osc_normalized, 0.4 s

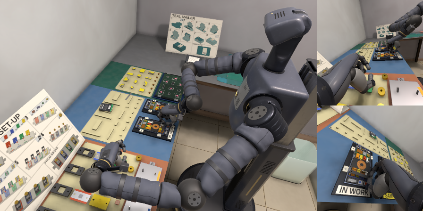R 415 24 14, 5 -1 -100, 96 -27 5, 0, tips 18 36 106, 19 56 108, 7 44 68, -10 41 60, -22 40 54. L 521 307 69, -34 -53 -78, -43 82 -38, 5, tips 17 -33 106, 18 -62 108, 6 -43 75, -10 -40 66, -21 -39 59. Base. Camera 330 800 790, 13 -75 -65, -96 -25 10

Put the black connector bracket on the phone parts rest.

[0.002, -0.003, 0.031, 0.000, 0.000, 0.000, 1.00, -0.006, 0.005, 0.000, 0.000, 0.000, 0.000, 0.000, 0.000, -0.018, 0.002, 0.009, -0.017, -0.002, 0.006, -0.013, 0.000, 0.000, 0.000, 0.000, 0.000, 0.000, 0.90, 0.000, 0.000, 0.000, 0.000, 0.000, 0.000, 0.000, 0.000, 0.000, 0.000, 0.000, 0.000, 0.000, 0.000, 0.000, 0.000, 0.000, 0.000]
